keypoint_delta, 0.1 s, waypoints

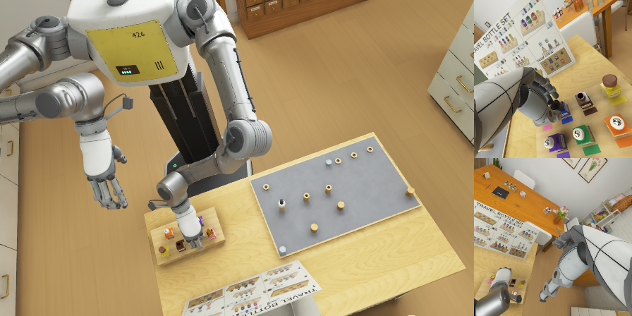R -375 706 369, 0 100 0, 5 0 -100, 104, tips 9 -10 133, 25 112 135, 7 113 135, -11 113 131. L -310 1164 363, -2 100 0, -45 -1 89, 28, tips 15 -29 134, 26 -73 136, 7 -73 135, -11 -43 70. Base. Camera 1253, -11 86 50, 99 13 0

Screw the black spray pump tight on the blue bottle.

R499500500501500500501500500 L498500501496500482509500517t501495500i500506500m500504501r500500502 B500500500
